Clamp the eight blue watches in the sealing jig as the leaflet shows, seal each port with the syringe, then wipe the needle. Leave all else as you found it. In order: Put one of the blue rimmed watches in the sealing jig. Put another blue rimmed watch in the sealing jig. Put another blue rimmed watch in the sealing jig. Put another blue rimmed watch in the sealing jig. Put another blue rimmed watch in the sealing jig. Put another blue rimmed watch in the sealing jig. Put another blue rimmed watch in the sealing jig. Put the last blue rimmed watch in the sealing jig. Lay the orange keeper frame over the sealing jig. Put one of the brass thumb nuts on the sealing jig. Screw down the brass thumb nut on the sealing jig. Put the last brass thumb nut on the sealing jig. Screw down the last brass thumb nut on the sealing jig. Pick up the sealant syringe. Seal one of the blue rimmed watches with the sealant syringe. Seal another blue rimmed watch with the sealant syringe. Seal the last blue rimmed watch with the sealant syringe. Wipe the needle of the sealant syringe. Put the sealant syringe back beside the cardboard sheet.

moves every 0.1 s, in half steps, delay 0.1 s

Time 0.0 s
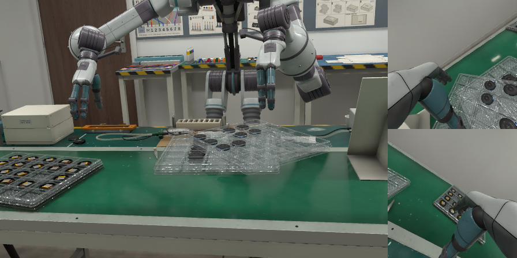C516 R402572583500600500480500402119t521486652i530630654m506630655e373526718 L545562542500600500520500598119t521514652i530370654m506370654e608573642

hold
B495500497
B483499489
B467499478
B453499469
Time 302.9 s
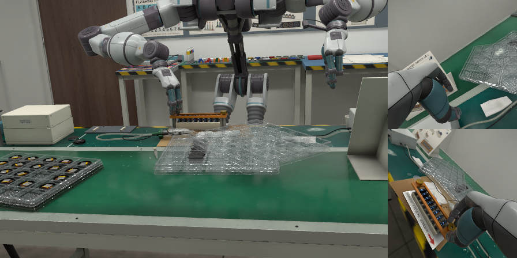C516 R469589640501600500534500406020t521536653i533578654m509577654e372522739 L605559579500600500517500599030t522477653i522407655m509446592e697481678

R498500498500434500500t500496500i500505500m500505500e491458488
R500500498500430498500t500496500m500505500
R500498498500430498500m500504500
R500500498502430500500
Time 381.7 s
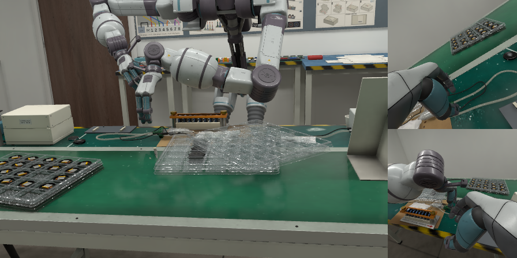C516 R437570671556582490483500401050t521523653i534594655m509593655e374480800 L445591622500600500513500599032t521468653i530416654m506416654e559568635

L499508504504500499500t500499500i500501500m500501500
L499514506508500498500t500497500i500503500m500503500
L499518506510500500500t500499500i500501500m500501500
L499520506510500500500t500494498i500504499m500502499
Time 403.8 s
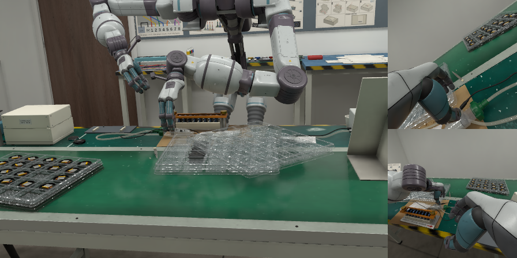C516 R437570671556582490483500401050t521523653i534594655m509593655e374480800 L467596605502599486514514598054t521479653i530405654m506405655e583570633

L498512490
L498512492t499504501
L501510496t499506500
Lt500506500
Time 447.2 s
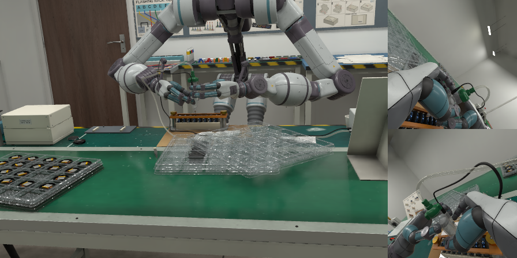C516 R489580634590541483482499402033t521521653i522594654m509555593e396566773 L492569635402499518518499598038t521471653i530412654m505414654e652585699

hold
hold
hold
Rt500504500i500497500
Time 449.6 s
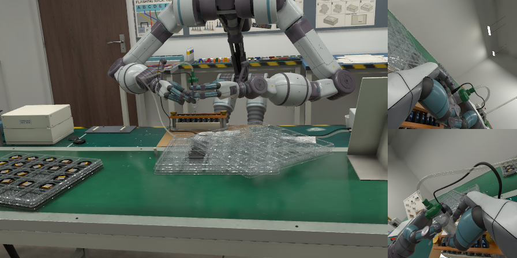C516 R489580635590541483482499402021t521527653i523583654m509554581e396566773 L492569635402499518518500598038t522471653i531412654m506414654e652585699

R500500500i500501500
Rt500500499i500501500 L500498500
Rt500498500i500503500 L500494500
R508500498t500494500i499508500m500500503 L504492499
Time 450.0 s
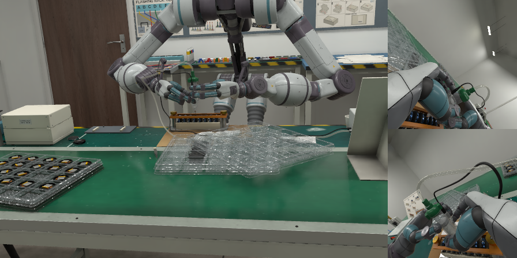C516 R489580635590541484483499401024t522525653i523585654m509554583e395565773 L492569635402500518518499598038t522471653i530412654m506414654e652585699

R516500497i499508500m500500506 L512490498
R522500496t500498500m500500507 L520494496
R523500495502502502500m499500506 L523496495
R518500496m499500504 L520500496
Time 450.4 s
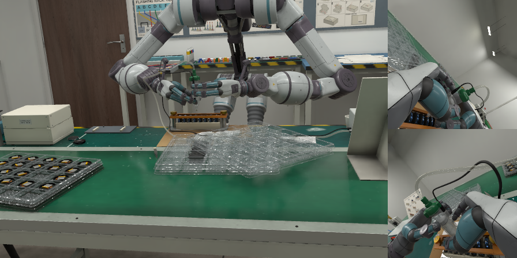C516 R491580634590541484483499401033t521520653i522593654m509554588e397568772 L494567634402500518518499598038t521471653i530412654m505414654e655584699

R510500498t500501500m500500503 L514502497i499516496m501508498
hold
L502502500
hold
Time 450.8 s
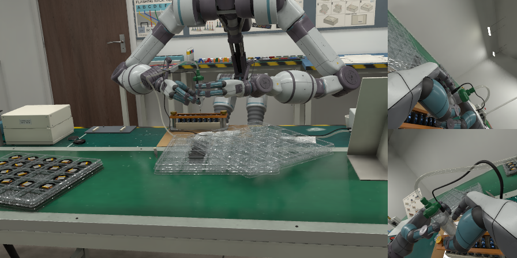C516 R494580633589542484482500402032t522521653i522594654m509554593e400571771 L498567634402500518518499598038t521471653i530412654m506414654e657582699

hold
hold
R502500500 L500502500
L500504500
L500506500
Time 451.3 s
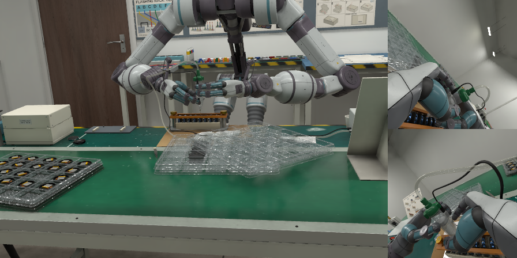C516 R494580633589542484482500402032t522522653i522594654m509554593e400571771 L498568634402500518518499598038t521471653i530412654m506414654e657582699

L500506500
L500504500
hold
hold
R500500500500498498500t500503500i500497500 L500502500
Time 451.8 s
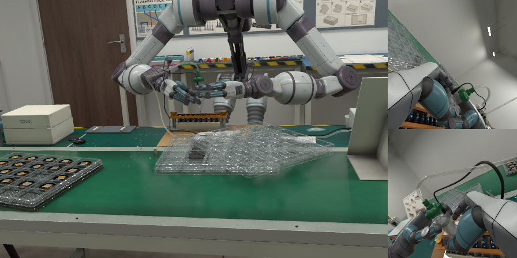C516 R494580633589542484482500402032t522522653i522594654m509554593e400571771 L498569634402499518518499598038t522471653i530412654m506414654e657582699

Rt500505500i500496500
R498500500500500498500i500496500
Rt500504500i501496500
Rt500499500i501496500
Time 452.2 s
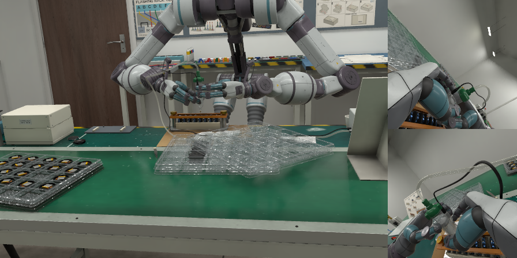C516 R494580634590541484483500401026t522525653i522590654m509554593e399570771 L498569634402499518518499598038t522471653i530412654m506414654e657582700

Ri500496500
Rt500501500i500501500
Rt500506500i500498500m500500499
Rt501510499i501494499m500500496
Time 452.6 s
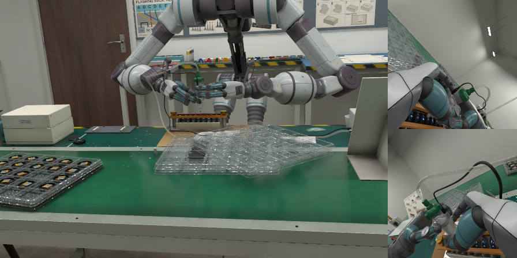C516 R494580633590541484483500401025t522525653i523587654m509554593e399570771 L498569634402499518518499598038t522471653i530412654m506414654e657582700

Rt500513498i501490498
Rm500500496
R500500498t501513498i501491499m500500496 L500502500
Rm500500496
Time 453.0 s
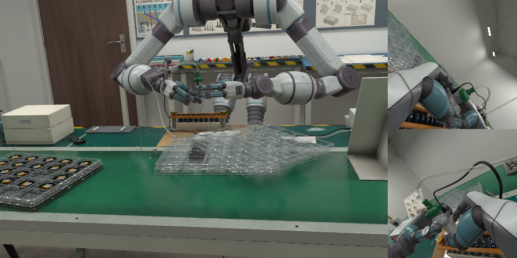C516 R494580634590541484483500401020t522528653i523584654m509554588e399570771 L498569634402499518518500598038t522471653i530412654m506414654e657582699

Rm500500496
Rt501511498i501492498m500500496
Rt500509498i500495498m500500496
Rt500506499i500497499m500500496
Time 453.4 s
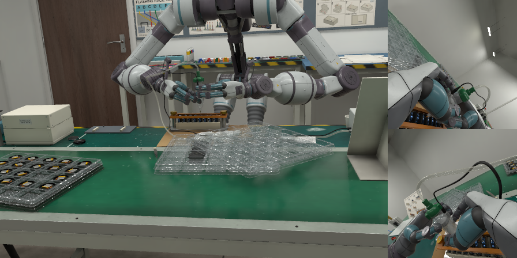C516 R494580634590541484483500401020t522528653i523583654m509554583e399570771 L498569634402499518518500598038t522471653i530412654m506414654e657582700

Rt500504499i500498500m500501498
R500500498500500502500t500502500i500499500m500500501
Rt501500500i500499500m500500503
R500500498500500502500t501500500i500501500
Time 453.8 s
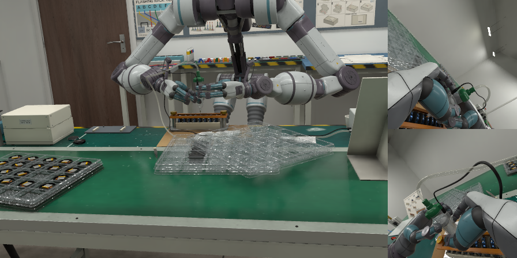C516 R494580633590542484483500402022t522527653i523584655m509554581e399571771 L498569634402499518518499598038t522471653i530412654m506414654e657582700

Rt500500499m500500501
Rt499500500i500501500 L500498500
R502500500t500498500i500503500 L502494500
R508500498t500495500i499507500m500500503 L506490499
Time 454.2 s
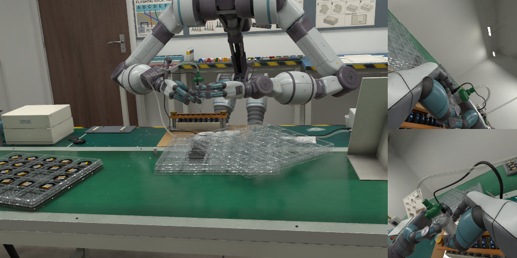C516 R494580633589542484483500402024t522525653i523586655m509554583e400571770 L498569634402500518518499598038t522471653i530412654m506414654e657582699

R516500499t500494500i499508500m500500506 L510490500
R522500497t500497500m500500507 L518494498
R524500497m500500506 L524498497
R518500496t500501500m500500504 L522500496
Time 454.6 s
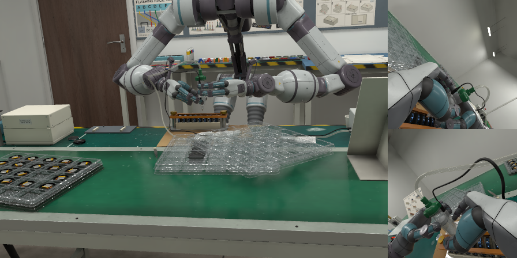C516 R497580633589542484483500401033t522520653i522594655m509554589e402573769 L500567633402500518518499598038t522471653i530412654m506414654e659580699

R510500498 L514502497
R502500500
Rm499500501 L500502500
hold
